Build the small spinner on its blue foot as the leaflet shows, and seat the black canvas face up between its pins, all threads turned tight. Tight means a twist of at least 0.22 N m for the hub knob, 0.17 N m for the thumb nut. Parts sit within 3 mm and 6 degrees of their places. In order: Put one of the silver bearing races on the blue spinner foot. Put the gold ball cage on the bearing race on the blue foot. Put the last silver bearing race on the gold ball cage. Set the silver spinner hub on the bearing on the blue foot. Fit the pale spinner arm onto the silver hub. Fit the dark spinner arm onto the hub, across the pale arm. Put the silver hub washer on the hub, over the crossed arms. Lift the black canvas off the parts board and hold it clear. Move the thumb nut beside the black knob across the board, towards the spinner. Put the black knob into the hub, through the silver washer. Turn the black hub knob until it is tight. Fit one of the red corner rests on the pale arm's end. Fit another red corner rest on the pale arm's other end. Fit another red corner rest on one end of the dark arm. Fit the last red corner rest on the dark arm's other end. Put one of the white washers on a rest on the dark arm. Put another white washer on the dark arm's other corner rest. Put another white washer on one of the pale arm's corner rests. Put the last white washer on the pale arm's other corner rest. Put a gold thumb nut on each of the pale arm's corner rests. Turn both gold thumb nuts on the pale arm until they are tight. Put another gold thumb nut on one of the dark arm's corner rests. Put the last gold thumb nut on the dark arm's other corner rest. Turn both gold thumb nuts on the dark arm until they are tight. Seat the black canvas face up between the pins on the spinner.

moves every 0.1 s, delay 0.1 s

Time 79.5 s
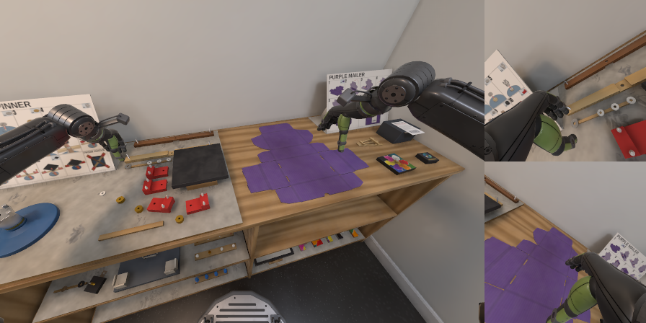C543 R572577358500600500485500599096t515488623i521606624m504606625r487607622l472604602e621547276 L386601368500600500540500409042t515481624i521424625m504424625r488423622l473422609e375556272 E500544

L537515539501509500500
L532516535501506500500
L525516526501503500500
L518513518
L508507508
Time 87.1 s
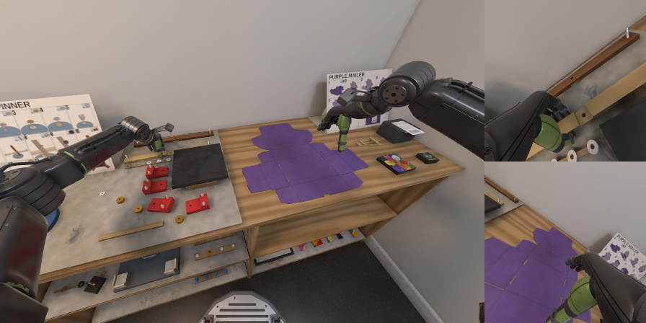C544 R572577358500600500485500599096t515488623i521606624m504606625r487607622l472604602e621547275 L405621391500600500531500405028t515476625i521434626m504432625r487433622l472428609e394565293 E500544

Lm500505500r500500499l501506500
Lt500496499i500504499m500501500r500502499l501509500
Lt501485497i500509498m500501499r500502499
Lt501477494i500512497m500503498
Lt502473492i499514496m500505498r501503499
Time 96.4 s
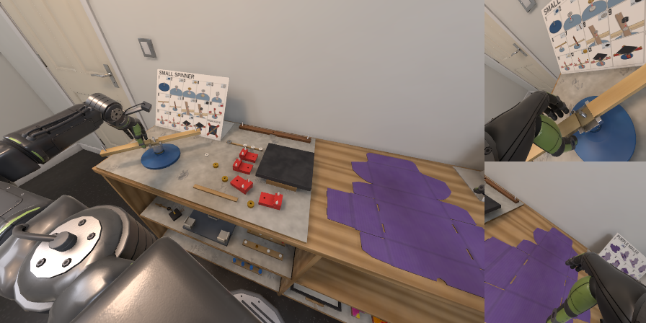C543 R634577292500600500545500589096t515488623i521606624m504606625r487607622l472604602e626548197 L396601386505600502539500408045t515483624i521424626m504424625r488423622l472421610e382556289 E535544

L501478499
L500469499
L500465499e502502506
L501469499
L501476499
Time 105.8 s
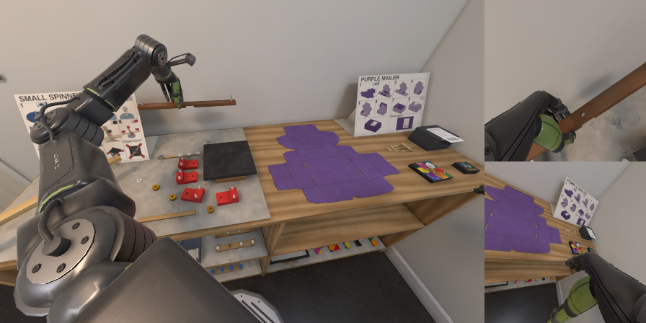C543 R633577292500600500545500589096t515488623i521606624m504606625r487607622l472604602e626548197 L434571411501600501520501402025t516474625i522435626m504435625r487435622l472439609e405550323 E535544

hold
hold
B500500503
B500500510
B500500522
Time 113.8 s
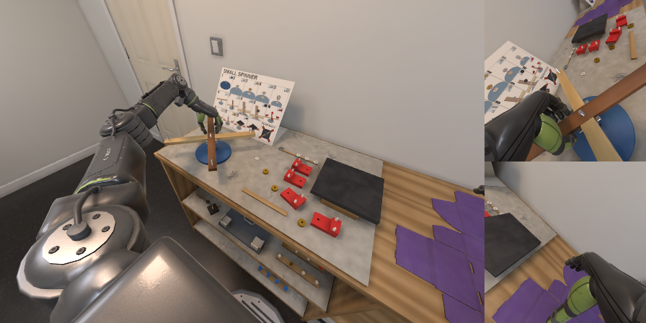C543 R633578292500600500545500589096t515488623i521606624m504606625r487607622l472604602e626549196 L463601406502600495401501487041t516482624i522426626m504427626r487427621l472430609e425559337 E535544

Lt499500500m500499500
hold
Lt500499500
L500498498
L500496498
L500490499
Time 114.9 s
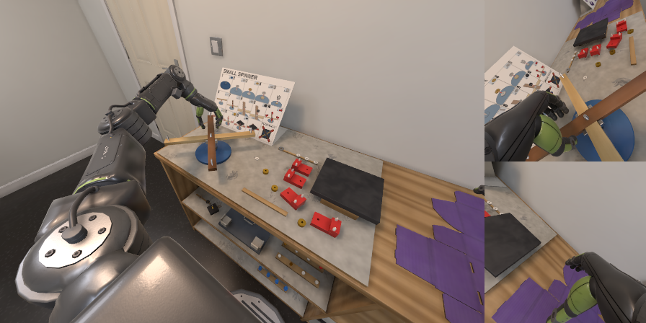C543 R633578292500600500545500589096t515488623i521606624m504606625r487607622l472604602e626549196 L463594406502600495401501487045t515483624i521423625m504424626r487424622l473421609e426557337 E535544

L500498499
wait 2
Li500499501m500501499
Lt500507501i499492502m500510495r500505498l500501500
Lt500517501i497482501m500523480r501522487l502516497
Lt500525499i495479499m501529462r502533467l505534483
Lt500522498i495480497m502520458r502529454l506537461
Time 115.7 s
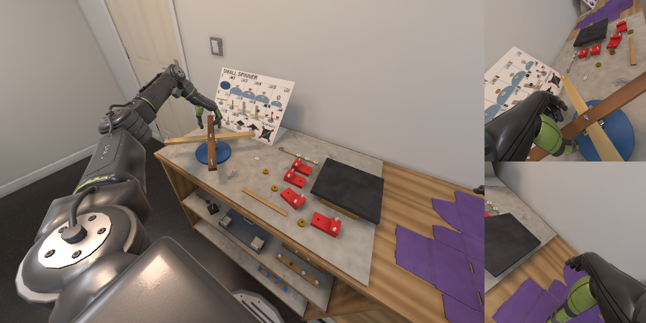C544 R633578292500600500545500589096t515488623i521606624m504606625r487607622l472604602e626549196 L463594406502600495401501487054t515494626i519410627m504442612r488439613l474432608e426556337 E535544

Lm501509472r502512462l504521456
Lm501501489r501503479l501506472
Lm500500496r500500493
Lm500500498l501500498
Lr500500498l501500498
hold
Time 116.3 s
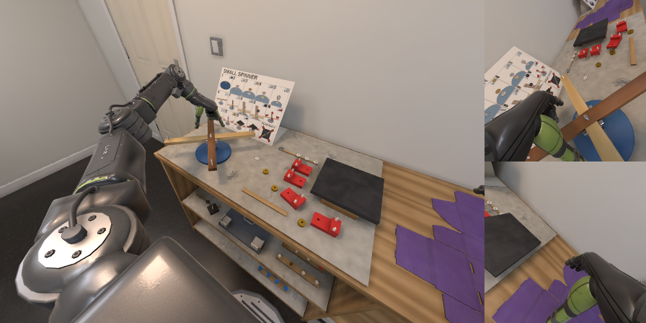C544 R633578292500600500545500589096t515488623i521606624m504606625r487607622l472604602e626549196 L463594406502600495401501487071t515512623i515396624m506456575r490460567l479462562e426556337 E535544

hold
L515490492500498500500t500490501i500505501l500499499e492496496
L531483484500495500500t501484500i500512501
L546480479501492500500t500485498i500512501
L555481479501490500500t500488492i500508498
L561486482501489500500t501487484i500508489
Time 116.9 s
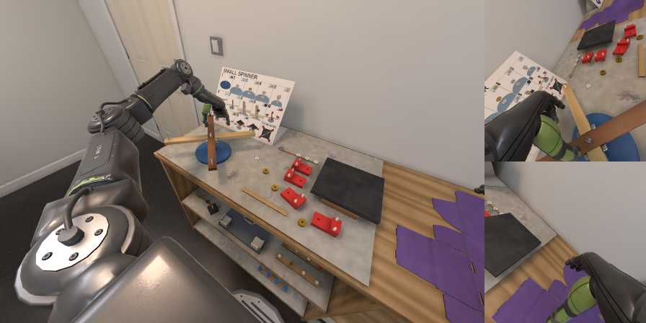C544 R633577292500600500545500589096t515488623i521606624m504606625r487607622l472604602e626548196 L475588401502600495402501480050t515497623i515408626m506456575r490460566l479461560e422555335 E535544

L564492486501488500500t501490486i501511483
L565500489501487500500t501489490i501510484e524497511
L564508493501486500500t500496497i501509492e530498512
L562516498502486500500t500496499i500503498e536501512
L558524501502487501500t499500500e541504511
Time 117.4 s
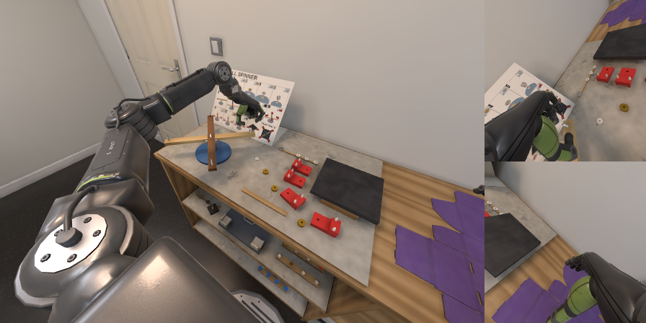C543 R633578292500600500545500589096t515488623i521606624m504606625r487607622l472604602e626549196 L510587395501600497409500458026t517481607i516424608m506456575r490460566l479461560e432554339 E535544

L554532505501487500500t500496499i500503499m500500499r500500499l500500499
L549539508501488500500t500499500i500502500r500499500
L541544511501490501500t501497499i501505499m500500499r500500499l500500499
L532543512501492500500t500501500i500501500m500500501r500500501
L521537510501495500500t500498499i501504499m500500499r500500499
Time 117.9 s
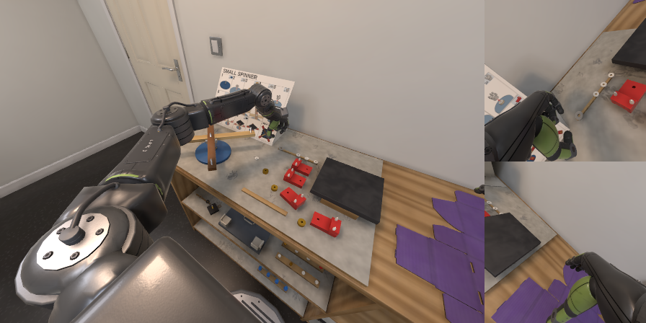C543 R633578292500600500545500589096t515488623i521606624m504606625r487607622l472604602e625548196 L538605399500600499421500439021t516478606i517428607m506456574r490460566l479461559e455559343 E535544

L512528508t500501500i500498500m500500501r500500501
L504515505l500500501
L500505501m500500501
hold
hold
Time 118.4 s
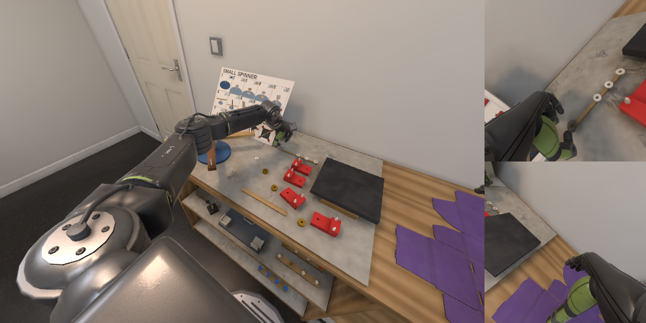C544 R633578292500600500545500589096t515488623i521606624m504606625r487607622l472604602e625548196 L545617403500600500424500435021t517478606i517428607m506456575r490460566l479461560e465565342 E535544

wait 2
L498499500
L497499500
hold
L499499499
hold
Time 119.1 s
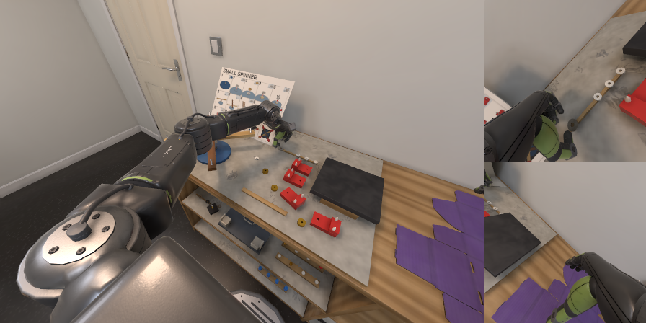C543 R633578292500600500545500589096t515488623i521606624m504606625r487607622l472604602e625548196 L545617403500600500424500435022t517478606i517427607m506456575r490460566l479461560e465565342 E535544

L499500499
L499505498
L498511498
L498512498
L499511499
L499508499
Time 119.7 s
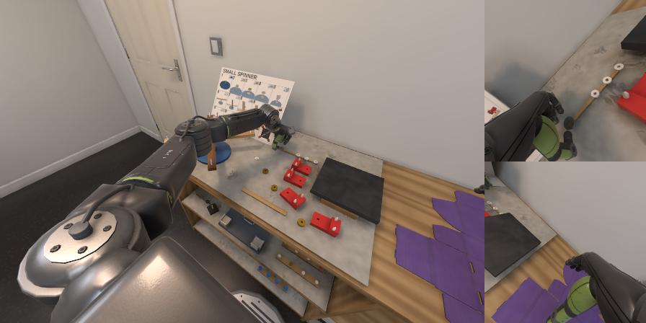C543 R633578292500600500545500589096t515488623i521606624m504606625r487607622l472604602e625548196 L545621402500600500424500435022t517478606i517427607m506456575r490460566l479461560e465567342 E535544

L499505499
hold
hold
hold
Lt500495500i500504500
hold
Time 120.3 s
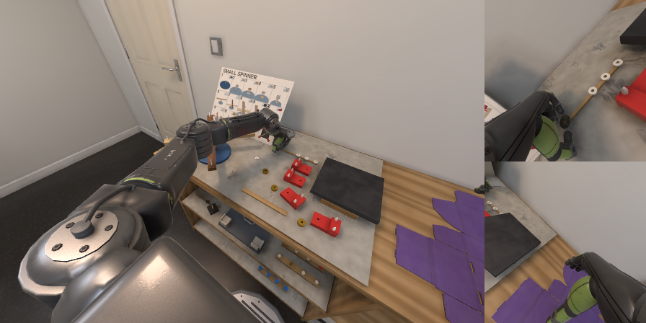C543 R633578292500600500545500589096t515488623i521606624m504606625r487607622l472604602e625548196 L545624402500600500424500435022t517478606i517427607m506456575r490460566l479461560e465568342 E535544

Li500504500
Li501504500
Lt501499500i501504500
Lt500503500i500504500
Lt500504500i500504500
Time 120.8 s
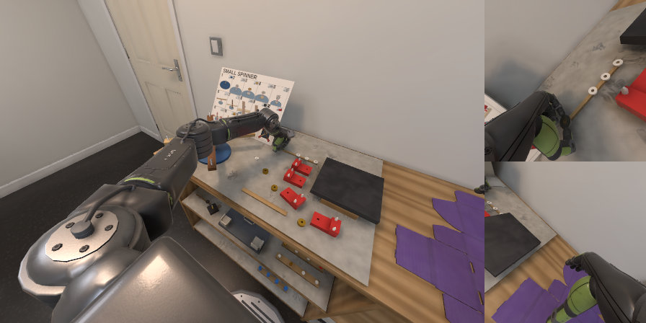C543 R633578292500600500545500589096t515488623i521606624m504606625r487607622l472604602e625548196 L545624402500600500424500435013t517473606i518434607m506456575r490460566l479461560e465568342 E535544

Li500504500
Li501504500
Li501504500
Li500504500
Li500504500
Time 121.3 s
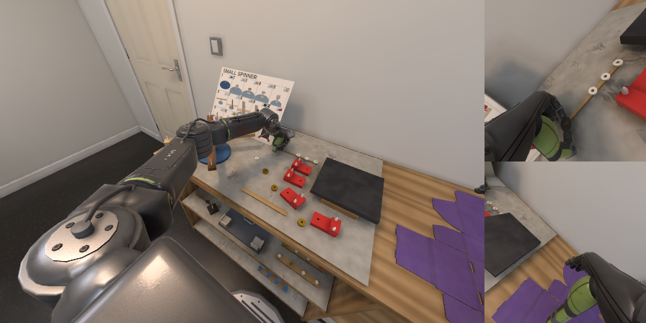C543 R633578292500600500545500589096t515488623i521606624m504606625r487607622l472604602e625548196 L545624402500600500424500435014t517477606i519440607m506456575r490460566l479461560e465568342 E535544

Li500504500
Li501505500
Li501505500
Lt500499500i500501499m500500499r500500499l500500499
Lt500497500i500502498m500500497r500500497l500500497
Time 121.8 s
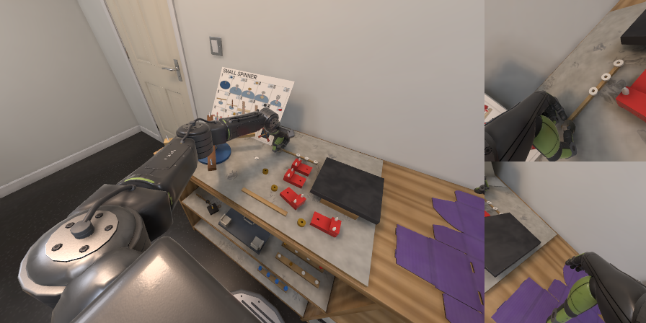C544 R633578292500600500545500589096t515488623i521606624m504606625r487607622l472604602e625548196 L545624403500600500424500435012t517477606i519444609m506456575r490460566l479461560e465568342 E535544

Ll501500497
Lt500497499i500503498m500500497r500500497
Li501504498m500500497r500500497l501499498
Lm500500497r500500497l500500498
Lm500500497l500500498
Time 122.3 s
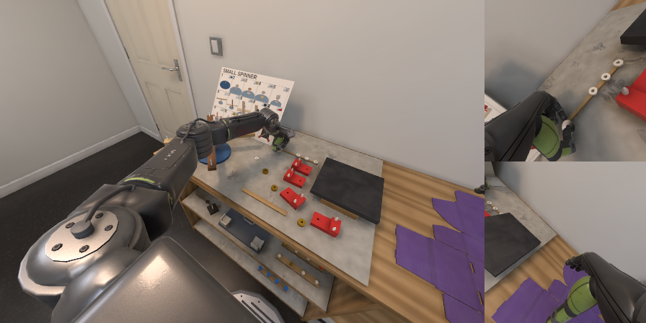C544 R633578292500600500545500589096t515488623i521606624m504606625r487607622l472604602e625548196 L545624403500600500424500435009t517473605i519443608m506456570r490460562l479460556e465568342 E535544

Lt500499500m500500497r500499498l500499498
hold
hold
Lr499499499
hold
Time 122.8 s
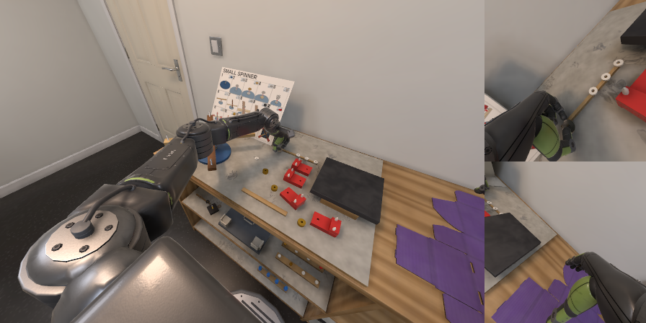C544 R633578292500600500545500589096t515488623i521606624m504606625r487607622l472604602e625548196 L545624403500600500424500435008t517472605i519443608m506456567r490459559l479459554e465568342 E535544

hold
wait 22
L499497499e501495500
L499494499e500494500
L499486499
L499478498t500499500i500504498
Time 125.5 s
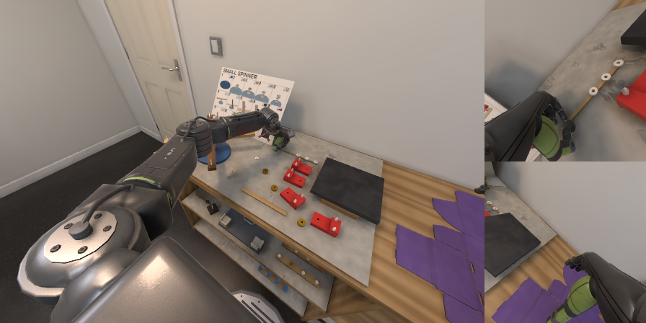C544 R633578292500600500545500589096t515488623i521606624m504606625r487607622l472604602e625548196 L545624402500600500424500435007t517472605i519444608m506456567r490459559l479459554e465567342 E535544

L499476499i500502500
L499480500t501497501i500502502m500500508r500501507l500502506
L499488499t501496501
L499494499t500496501i500501501
Lt500495500
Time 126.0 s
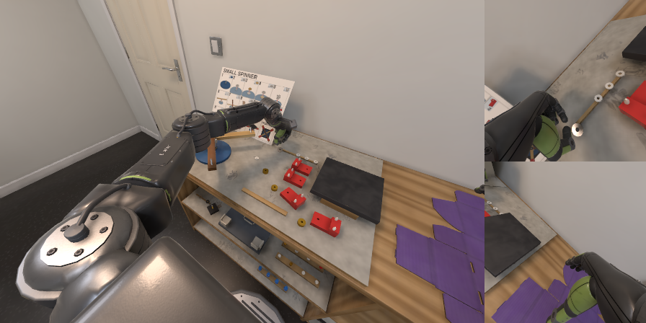C543 R633577292500600500545500589096t515488623i521606624m504606625r487607622l472604602e625548196 L545614402500600500424500435002t518470606i519449608m506457572r490460564l478461558e464563343 E535544

Lt500495500
Lt500495500
L499497499499495499500t500508500i498484500
L498493499498486497500t499514500i497478499
L497490498497477495500t499514500
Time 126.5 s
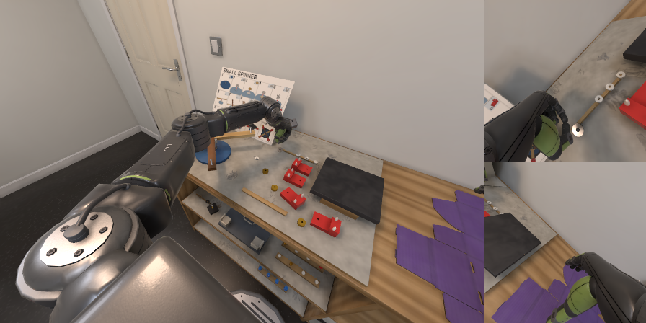C543 R633577292500600500545500589096t515488623i521606624m504606625r487607622l472604602e625548196 L545613402501600499426500433000t518465607i519446608m506456574r490460566l478461560e464562343 E535544

L497489497496470494500
L496491496496466493500i500498500
L495495494497465492500e499494501
L495500494497464492500
L496504495498464492500
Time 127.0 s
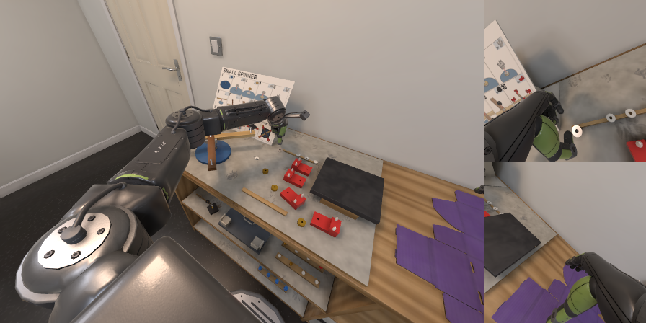C543 R633577292500600500545500589096t515488623i521606624m504606625r487607622l472604602e625548196 L543609401514599497472501404022t517479607i517427607m506456574r490460566l478461560e461559343 E535544

L497507495500465492500
L498508496501465491500
L498509496502465491500
L498509496503465492500e524507496
L499510496504466493500e527508494
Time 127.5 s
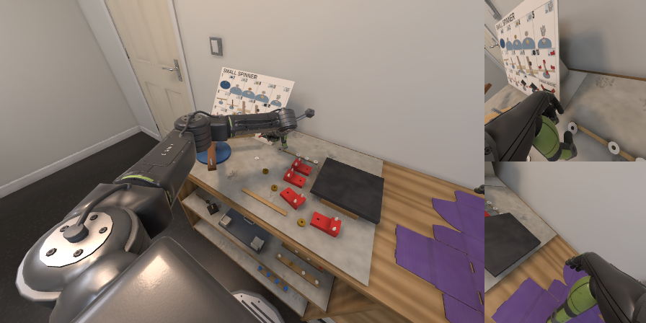C543 R633578292500600500545500589096t515488623i521606624m504606625r487607622l472604602e625548196 L542613399528595512538500407022t517479607i517427607m506456574r490460566l478461560e466563342 E535544

L499509496505467494500e530510492
L499511496504472495500e530510492
L499510498503480497500
L498508498502488499500
hold
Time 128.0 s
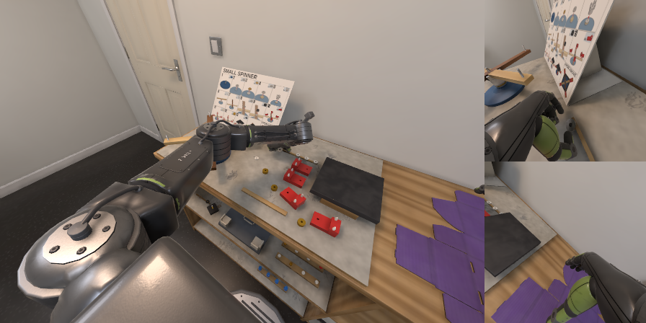C543 R633578292500600500545500589096t515488623i521606624m504606625r487607622l472604602e625548196 L542619398525591533580500440022t517479607i517427607m506456574r490460566l478461560e480567339 E535544

hold
hold
L499499500
L500501501500502500500
L501505502501504501500
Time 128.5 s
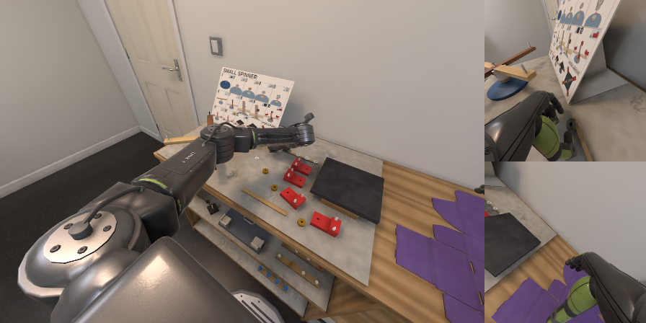C543 R633577292500600500545500589096t515488623i521606624m504606625r487607622l472604602e625548196 L542620398524591535582500443022t517479607i517427607m506456574r490460566l478461560e481568338 E535544

L500508504502505501500
L501508504502504501500
L500507503501503500500
L501506502
L499503501500500500500
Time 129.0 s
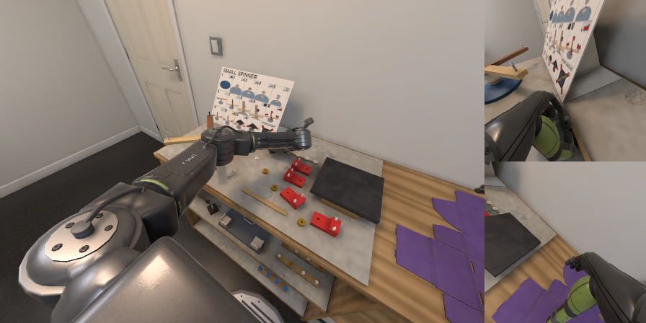C543 R633577292500600500545500589096t515488623i521606624m504606625r487607622l472604602e625548196 L543624400525590535578503438022t517479607i517427607m506456574r490460566l478461560e481570338 E535544

L500501500
hold
L499500500
Lt500501500
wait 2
Lt500495500i500505500
hold
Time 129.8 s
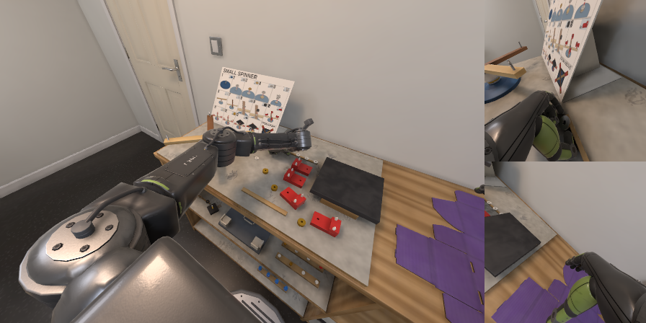C543 R633577292500600500545500589096t515488623i521606624m504606625r487607622l472604602e625548196 L544625401525590535578503438022t517479606i517427607m506456574r490460566l478461560e482571338 E535544

Li500505500
Li500505500
Li500505500
Lt500502500i501505500
Lt500501500i500501500
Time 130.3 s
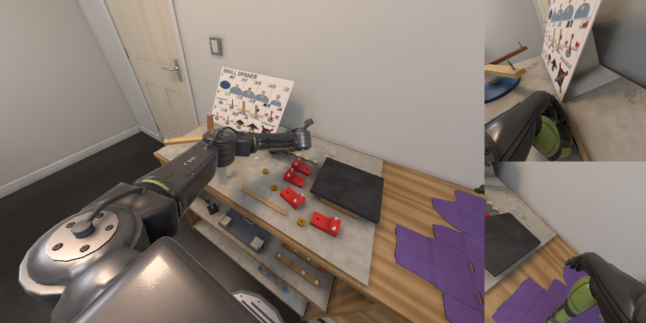C543 R633577292500600500545500589096t515488623i521606624m504606625r487607622l472604602e625548196 L544625401525590535578503438014t517475606i517435608m506456574r490460566l478461560e482571338 E535544

Lt500498500i500502499m500500498r500500499l501500499
L499498498m500500497r500500497l501500497
L498495497t500497500i500503499m500500497
L497488497t501497499m500500497r500500497l501500497
L497479498i501504499m500500497r500500497l500500497
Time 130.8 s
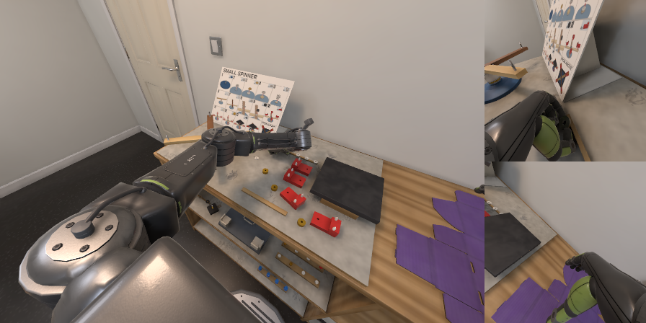C543 R633577292500600500545500589096t515488623i521606624m504606625r487607622l472604602e625548196 L543624400525590535578503438012t517473606i518437608m506456571r490460563l479461557e482571338 E535544

L497477498t500497499m500500497
L498480499m500500497r500499498l500499498
L499487499
Lr500499499l500499499
hold
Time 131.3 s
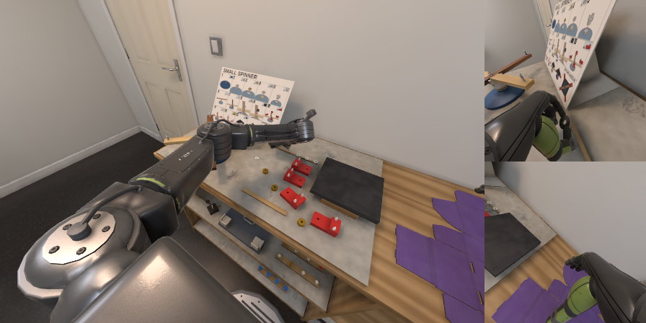C543 R633577292500600500545500589096t515488623i521606624m504606625r487607622l472604602e625548196 L543615400525590535578503438010t518472606i518436608m506456567r490459560l479460554e480567339 E535544

hold
L489485500499502501500e488490504
L478471500497504502500e477481509
L466461500495506503500
L458460499494508505500
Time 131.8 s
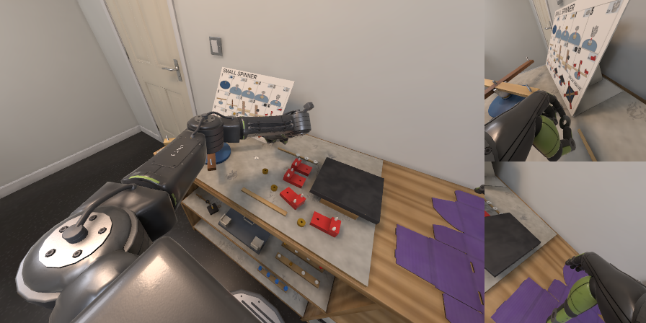C543 R633577292500600500545500589096t515488623i521606624m504606625r487607622l472604602e625548196 L537607399524592532576503435010t518471606i518436608m506456567r490459560l478460554e474562341 E535544

L452459500493509506500
L450464500493510507500
L448470499493511508500
L445475499493511508500e454486495
L442482499493510508500e452488491
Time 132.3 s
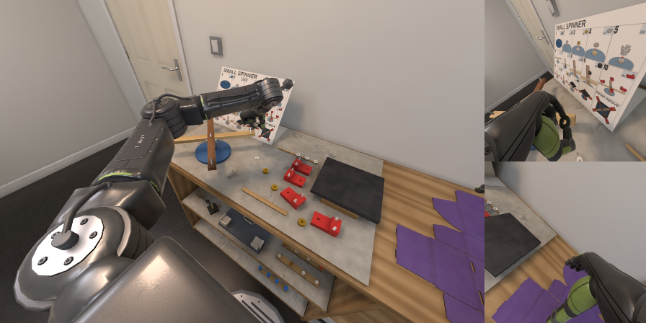C543 R633577292500600500545500589096t515488623i521606624m504606625r487607622l472604602e625548196 L510589398517597516562502421010t518471606i518436608m506456567r490459560l478460554e449552343 E535544

L441488499493510508500
L441497498494510508500
L442503498495509507500
L446511498496508506500i500504499r500499499
L452516498497506505500
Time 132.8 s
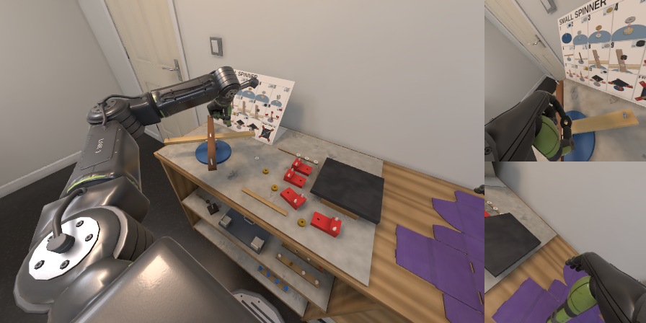C543 R633577292500600500545500589096t515488623i521606624m504606625r487607622l472604602e626548196 L478587397505600503546500411010t518471606i518437608m506456567r490459560l478460554e424550336 E535544

L463517498498503504500
L475515499
L488508499
hold
hold
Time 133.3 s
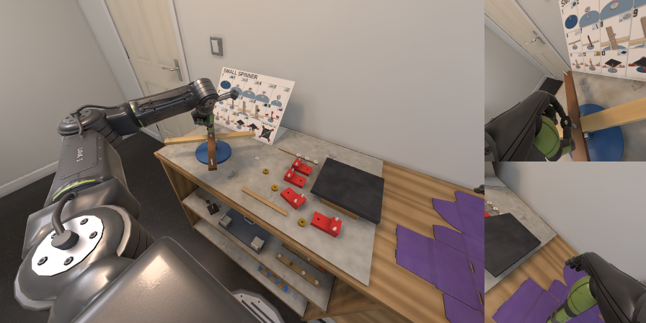C543 R633577292500600500545500589096t515488623i521606624m504606625r487607622l472604602e626548196 L463595397500600500542500409010t518471607i518438608m506456567r490458559l478460553e412553329 E535544

L500499499
L500499499
L499498500495500497500
L498498501485500493500
L499497501484500492500
L500498500491500495500
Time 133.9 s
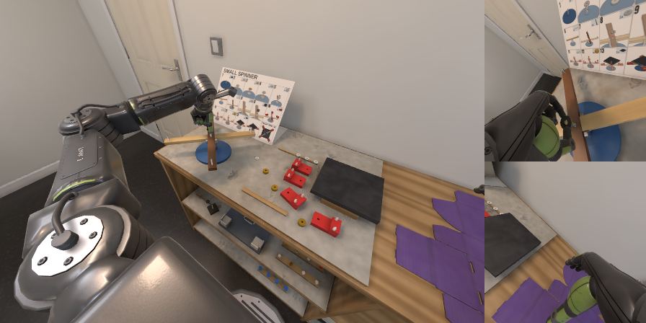C543 R633577292500600500545500589096t515488623i521606624m504606625r487607622l472604602e626548197 L463594397505599490542489410010t518471607i518438608m506456567r490458559l478460553e413553330 E535544

hold
hold
hold
hold
hold
